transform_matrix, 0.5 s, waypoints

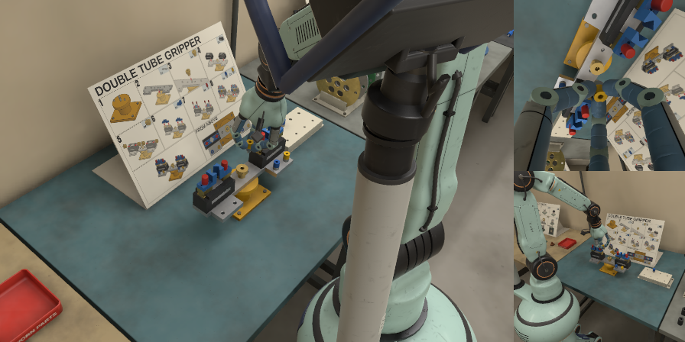R 331 -104 201, 22 -1 -98, 97 -3 22, 9, tips 0 -12 146, 11 6 146, -11 6 146. Base. Camera -125 570 889, 39 -61 -69, -79 -60 8
matrix: 0.028 0.975 0.220 0.331 1.000 -0.026 -0.013 -0.104 -0.007 0.221 -0.975 0.201; gripper: 0.009; thumb: 0.000 -0.012 0.146; index: 0.011 0.006 0.146; middle: -0.011 0.006 0.146
base: 0.000 0.000 0.000

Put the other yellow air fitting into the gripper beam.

matrix: 0.029 0.977 0.210 0.314 1.000 -0.028 -0.007 -0.046 -0.001 0.210 -0.978 0.117; gripper: 0.000; thumb: 0.000 -0.003 0.141; index: -0.003 -0.002 0.137; middle: 0.002 0.001 0.139
